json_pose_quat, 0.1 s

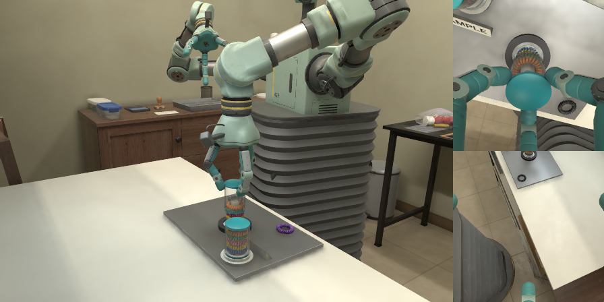R 359 -23 326, 15 75 -65, 81 -46 -35, 142, tips 0 -82 147, 71 41 147, -71 41 147. L 450 441 106, 0 0 -100, 88 -47 0, 39, tips 0 28 146, 24 -14 146, -24 -14 146. Camera 715 1102 388, -33 -90 -28, -94 35 1
{"right": {"position": [0.359, -0.023, 0.326], "rotation": [0.337, -0.818, -0.393, -0.252], "gripper": 0.142, "thumb": [0.000, -0.082, 0.147], "index": [0.071, 0.041, 0.147], "middle": [-0.071, 0.041, 0.147]}, "left": {"position": [0.450, 0.441, 0.106], "rotation": [0.001, 0.857, 0.515, 0.001], "gripper": 0.039, "thumb": [0.000, 0.028, 0.146], "index": [0.024, -0.014, 0.146], "middle": [-0.024, -0.014, 0.146]}}

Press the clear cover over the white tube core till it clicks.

{"left": {"position": [0.450, 0.441, 0.099], "gripper": 0.024, "thumb": [0.000, 0.014, 0.141], "index": [0.006, -0.005, 0.138], "middle": [-0.006, -0.002, 0.138]}}
